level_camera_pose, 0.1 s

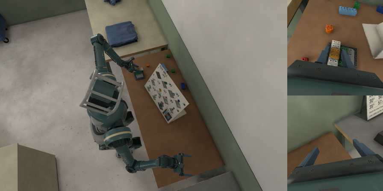R 291 1314 101, 88 48 -7, -7 -1 -100, 110. L -78 1455 987, 69 70 18, 25 1 -97, 41. Base. Camera 1503, -1 90 43, 100 2 0
R573829275588548493493499400110 L480864497569570518525501403041 B500500500

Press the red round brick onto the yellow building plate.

L480861497
